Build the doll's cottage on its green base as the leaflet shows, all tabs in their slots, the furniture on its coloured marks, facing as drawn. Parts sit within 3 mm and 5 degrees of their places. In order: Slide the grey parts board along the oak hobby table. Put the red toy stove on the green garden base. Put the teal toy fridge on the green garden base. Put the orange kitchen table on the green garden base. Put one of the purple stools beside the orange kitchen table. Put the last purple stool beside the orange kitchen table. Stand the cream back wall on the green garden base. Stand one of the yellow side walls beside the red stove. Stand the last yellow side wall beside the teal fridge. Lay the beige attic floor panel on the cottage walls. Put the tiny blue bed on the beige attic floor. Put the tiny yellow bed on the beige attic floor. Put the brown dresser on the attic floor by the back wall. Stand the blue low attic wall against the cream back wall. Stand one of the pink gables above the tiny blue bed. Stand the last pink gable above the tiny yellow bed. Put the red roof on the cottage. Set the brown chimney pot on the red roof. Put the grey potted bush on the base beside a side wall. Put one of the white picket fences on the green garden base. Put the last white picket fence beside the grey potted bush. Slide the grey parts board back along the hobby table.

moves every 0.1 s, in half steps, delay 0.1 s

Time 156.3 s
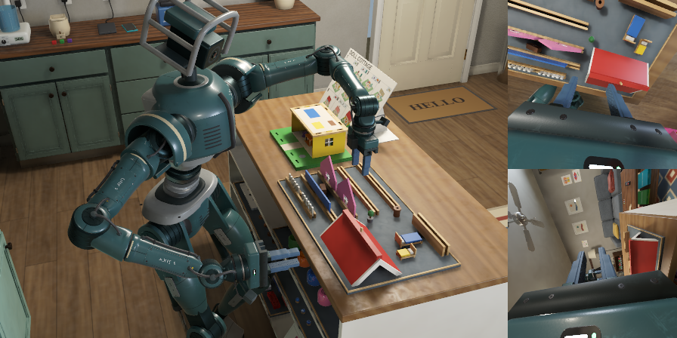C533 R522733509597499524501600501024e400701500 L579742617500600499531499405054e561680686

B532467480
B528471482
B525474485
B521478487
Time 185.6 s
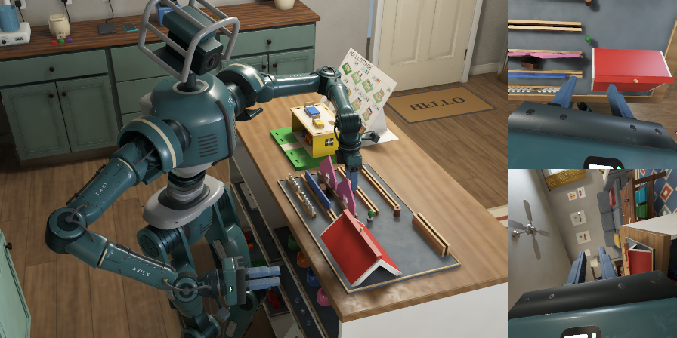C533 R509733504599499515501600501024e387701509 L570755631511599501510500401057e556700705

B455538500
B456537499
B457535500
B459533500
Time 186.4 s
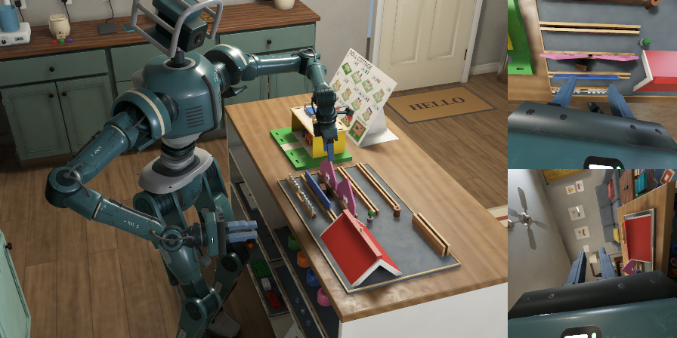C533 R496733547599499515501600501024e375701550 L558755673511599501510500401057e544700746

B486511500
B492506500
hold
hold
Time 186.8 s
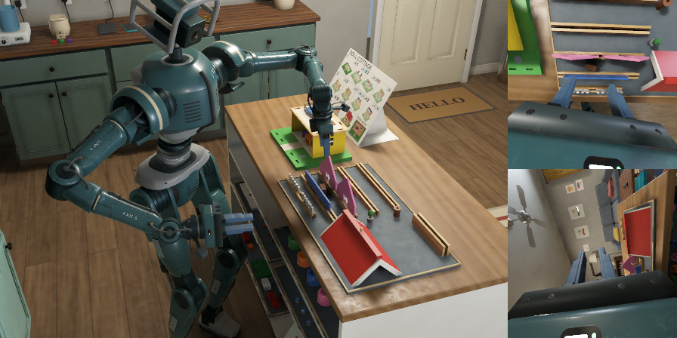C533 R495733551599499515501600501024e373701555 L557755677511599501510500401057e543700751

hold
hold
hold
L500512500
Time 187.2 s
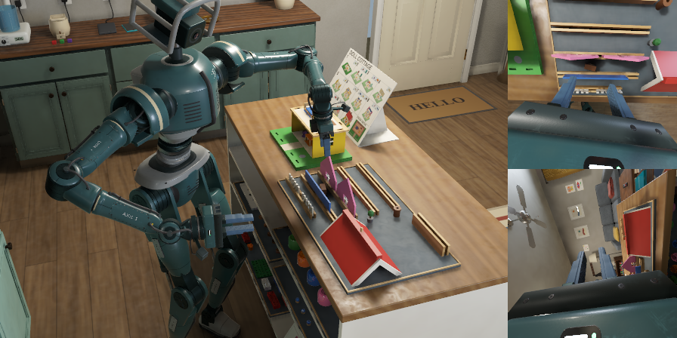C533 R495733550599499515501600501024e373701555 L557755676511599501510500401057e543700750

L500526500
L498548501
L498566501
L499582503
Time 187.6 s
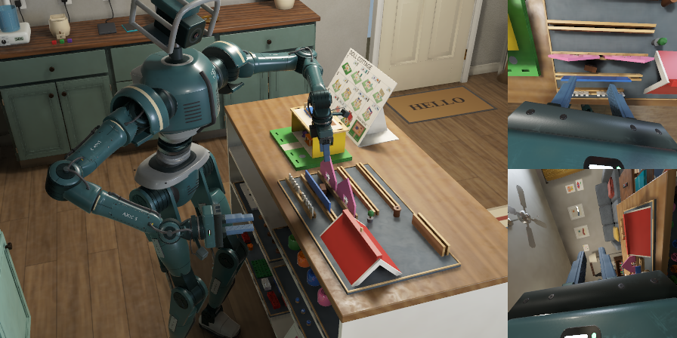C533 R495733550599499515501600501024e373701555 L557764677511599501510500401057e542703750

L501586502
L501578502
L500562500
L498542501
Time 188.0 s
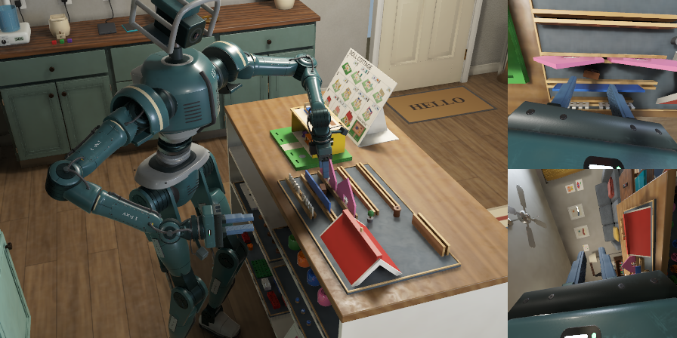C533 R495733550599499515501600501024e373701555 L557780677511599501510500401057e542709749

L498526501
L502512499
hold
L500500500
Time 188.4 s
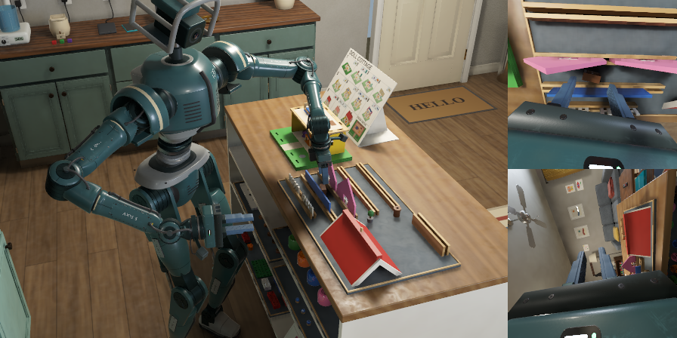C533 R495733550599499515501600501024e373701555 L557784677511599501510500401057e542711748

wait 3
L503508501500502500494
L505518502
L505536502500502500500
L503546501e500512491
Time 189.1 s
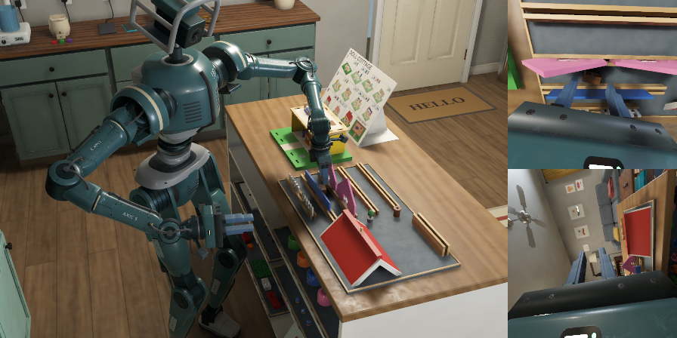C533 R495733550599499515501600501024e373701555 L557787677511599501509500400051e541712748

L501548502e500512491
L500540500
L500532500
L500520500
